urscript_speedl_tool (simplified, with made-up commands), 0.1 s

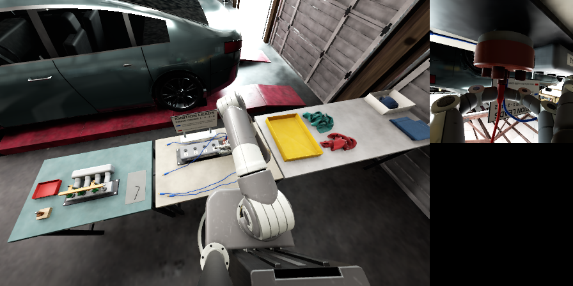R 103 845 574, -63 38 68, -72 5 -69, 7, tips 0 -17 156, 30 121 160, 0 13 159, -30 126 156. Base. Camera 1686, 0 84 54, 100 0 0

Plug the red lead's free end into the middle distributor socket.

speedl(in_tool([0.015, 0.005, 0.007, 0.00, 0.00, 0.00]), a=5)
rq_move(255)
set_thumb([0.000, 0.000, 0.000])
set_index([0.000, 0.000, 0.000])
set_middle([0.000, 0.000, 0.000])
set_ring([0.000, 0.000, 0.000])
set_base([0.000, 0.000, 0.00])
